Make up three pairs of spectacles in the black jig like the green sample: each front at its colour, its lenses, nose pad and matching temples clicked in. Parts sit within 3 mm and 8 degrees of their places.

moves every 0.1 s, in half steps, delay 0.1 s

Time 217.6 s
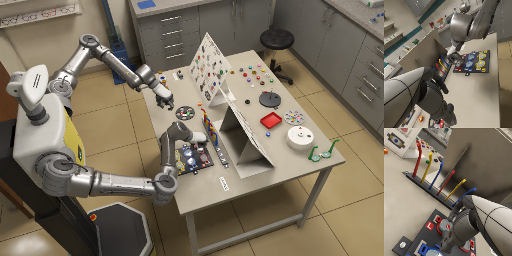C548 R494819497500600500595501532013t516531622i518572623m507548569r489546561e457761400 L449788544500600500410500544014t516471622i518428623m507453580r489456571e350714593

Rt499504499
Rt499504499
Rt499504499
Rt499504499
R499500496t499504499
R503506493499502498500t499504499
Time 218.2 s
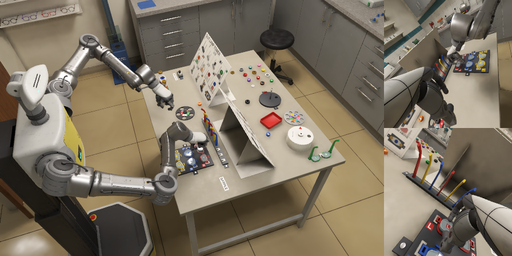C548 R494819497500600500595500532013t516531622i518572623m507548569r489546561e457761400 L449788544500600500410500544014t516471622i518428623m507453580r489456571e350713593

R503512493t499504499
R501514494t499504499
R499510496t499504499
Rt499504499
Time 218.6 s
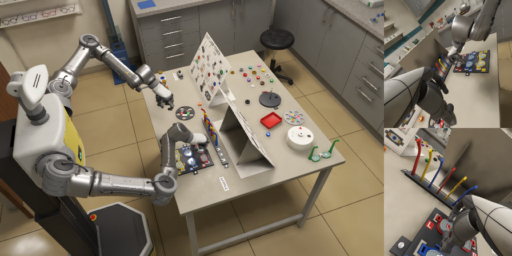C548 R495821496500600499595500532013t516531622i518572623m507548569r489546561e457762400 L449788544500600500410500544014t516471622i518428623m507453580r489456571e350713593

R498502497t499504499
Rt499504499
Rt499504499
Rt499504499
Rt499504499
Rt499504499
Rt499504499
Rt499503499i500497499
Rt500501500i500499500
Rt500499500i500501500
hold
Rt500499500i500501500
Rt500498500i500502500
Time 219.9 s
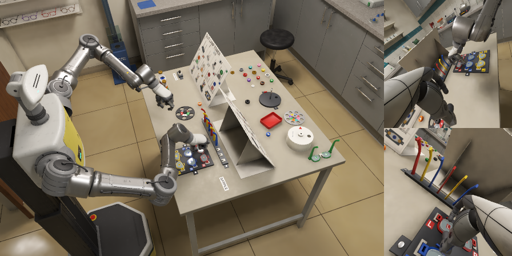C548 R494822496501600499595500532014t516530622i518572622m507548569r489546561e457762400 L449788544500600500410500544014t516471622i518428623m507453580r489456571e350714593

Rt499496500i499504500
Ri499505501
Rt499496501
Rt500498500i500502501m500500501r500500501
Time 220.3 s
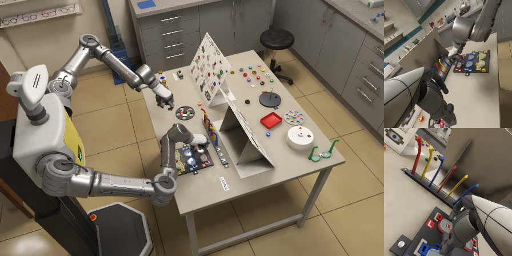C548 R494822496500600499595500532019t516527622i517575622m507548569r489546561e456762400 L449788544500600500410500544014t516471622i518428623m507453580r489456571e350714593

R500496497
R500492497
R499488498t500501500
R499486498i500499500m500499503r500499503
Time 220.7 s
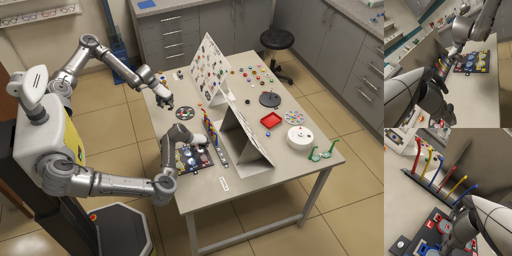C548 R495822496500600499595500532021t516525622i517577623m507548570r489546562e457762399 L449788544500600500410500544014t516471622i518428623m507453580r489456571e350714593

R499486498t500500501i500499500m500499506r500499505
Rm500499507r500499506
Rm500500506r500499505
R498498497i500501501r500499504
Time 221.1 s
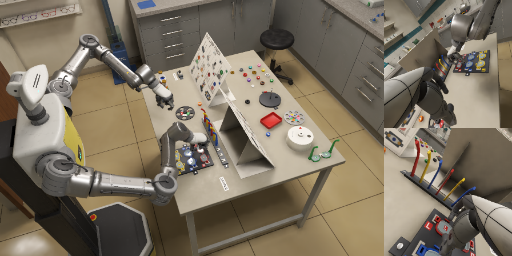C548 R495820496500600499595500532020t515525623i518576623m507547577r489545568e457761399 L449788544500600500410500544014t516471622i518428623m507453580r489456571e350713593

Ri500501500m500500502
hold
Rm500500501r500500501
Rt501503499i500498500
Rt501507500i500494501
Rt502510500i501491501
Rt500501500i500495500
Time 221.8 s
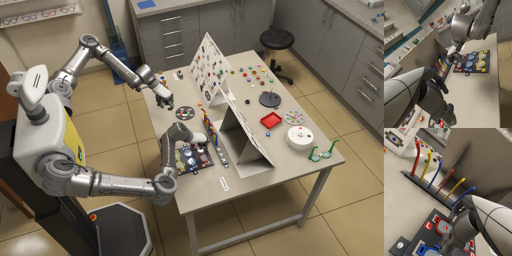C548 R495820496500600499595500532017t516528622i518575623m507547580r489544571e457761399 L449788544500600500410500544014t516471622i518428623m507453580r489456571e350713593

Rt501504499i501496498m500500499r500500499
Rt500503500i500498500m499500500r500499500
Rt500501500i500499500r500499500
Rt500503499i500497499m500500499r500500499
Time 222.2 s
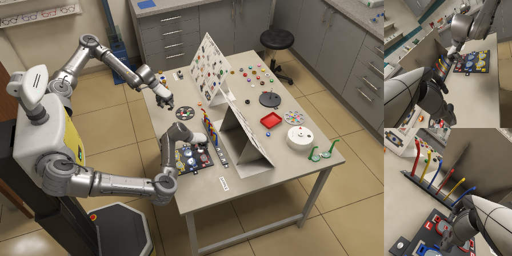C548 R495820496500600499595500532008t517533622i518568623m507547579r489544571e457761399 L449788544500600500410500544014t516471622i518428623m507453580r489456571e350713593

Rt500502500i500498500m500500501r500501500
Rt500501500i500499500
Rt500503499i500497499m500500499r500500499
Rt500501500i500499500m500500501r500500501
Rt500502500i500498500m500501500r500499500
Rt500503499i500497499m500500498r500500498
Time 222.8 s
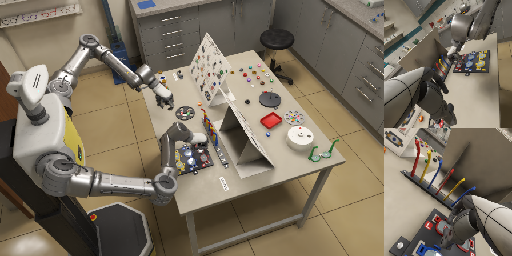C548 R495820496500600499595500532003t517537622i518566623m507547580r489543571e457761399 L449788544500600500410500544014t516471622i518428623m507453580r489456571e350713593

Rt500500501i500499500m500501501r500500501
Rm500500501r500500501
R499500498
R499504498t500499500
R498508497
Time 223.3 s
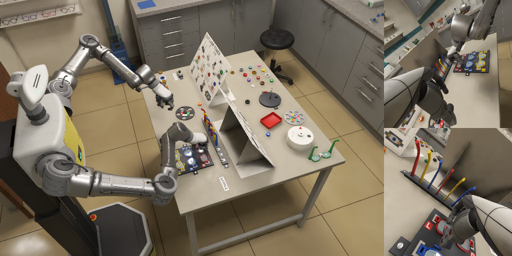C548 R495820496500600499595500532003t517537623i519565623m507547580r489543571e457761399 L449788544500600500410500544014t516471622i518428623m507453580r489456571e350713593

R498510497
R498514497i500500501
R498516497
R498520497i500500501
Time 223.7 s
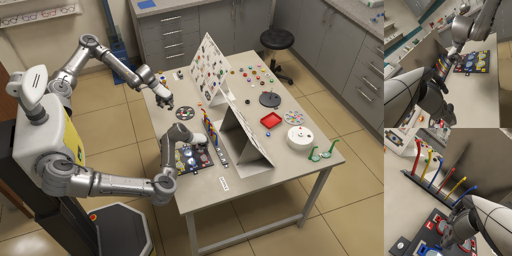C548 R495821496501600500595499532003t517537622i519565623m507547580r489543571e457762400 L449788544500600500410500544014t516471622i518428623m507453580r489456571e350713593

R498524497t500504499i500497499m500500498r500500498
R498526497m500500496r500500497
R498526497r500500497
Rm500500497r500500497
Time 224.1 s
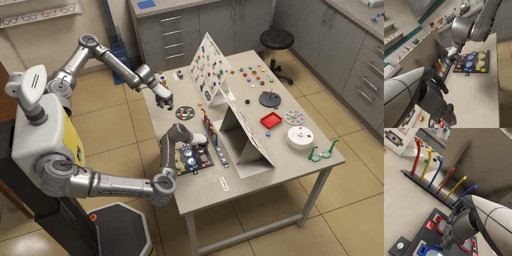C548 R495821496501600500595499531002t518537620i519564621m507547578r489543570e456763400 L448788544500600500410500544014t516471622i518428623m507453580r489456571e350714593

Rt500503501m500500497r500500497
hold
Rt500503501m500500497r500500497
Rt500503501m500500497r500501497
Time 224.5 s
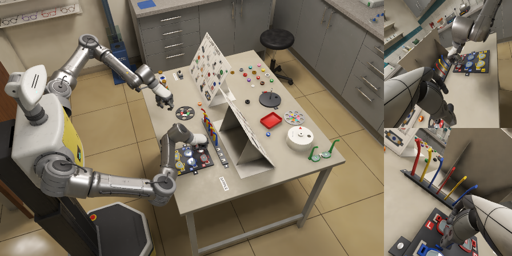C548 R495822496501600500595499532001t518538620i519563620m507547574r489543566e456763400 L449788544500600500410500544014t516471622i518428623m507453580r489456571e350714593

R496518495t500503501
R496504495t499499501i499502502m500500501r500500501e502494503
R499482496t499494502i499507503m500498504r500499506
R504456492t498491502i498509503m500500508
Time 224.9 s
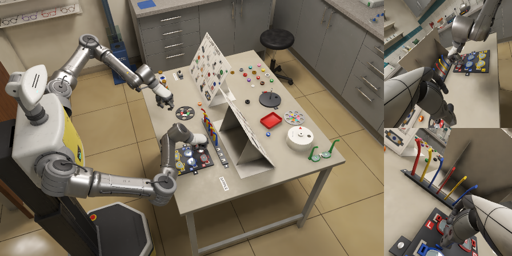C548 R495821496500600500595500532001t518538620i519563621m507547572r489544564e457762400 L449788544500600500410500544014t516471622i518428623m507453580r489456571e350714593

R519438482r500500506
R551448461m500501505
R581468444i500501500e521466468
R593482438t500499500e519468464
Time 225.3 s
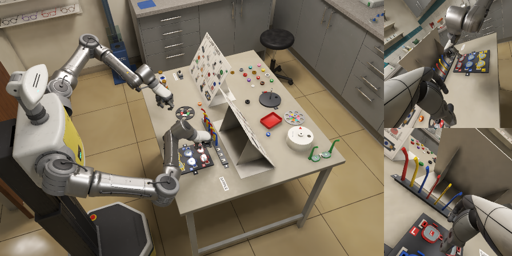C548 R502812491501600499595500532013t516530622i518572624m507547580r489543571e460757396 L449788544500600500410500544014t516471622i518428623m507453580r489456571e350713593

R591486439501502502500e515472469
R584488442e511476475
R570494450
R544510466
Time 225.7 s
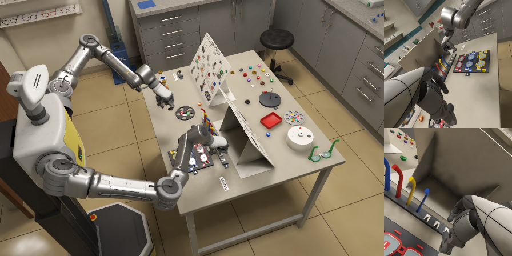C548 R521809479499600499595501531014t516529622i518572624m507546580r489543571e463751389 L449788544500600500410500544014t516471622i518428623m507453580r489456571e350713593

R520522483
R505518494
hold
hold
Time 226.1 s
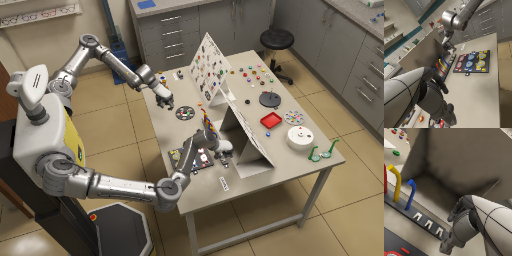C548 R526813476499600500595501531014t516529622i518572624m507546580r489543571e463751387 L449788544500600500410500544014t516471622i518428623m507453580r489456571e350713593

hold
hold
R498508497
R497520500
R497532500502500499500
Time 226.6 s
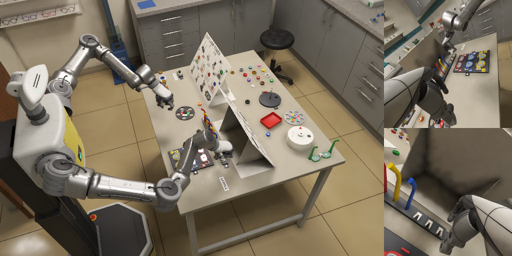C548 R525813476500600500595500531014t516529622i518572624m507546580r489543571e463752387 L449788544500600500410500544014t516471622i518428623m507453580r489456571e350713593

R499534498
R498532497
R498526497
R498518497
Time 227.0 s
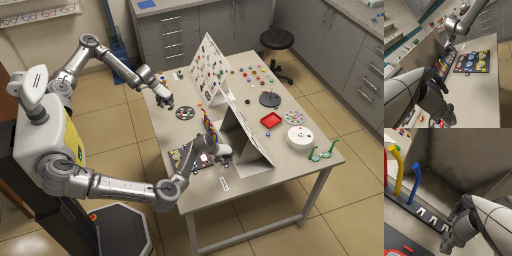C548 R525821476500600500595500531014t516529622i518572624m507546580r489543571e461756389 L449788544500600500410500544014t516471622i518428623m507453580r489456571e350713593

R499512498
hold
R496504498500502500500
hold
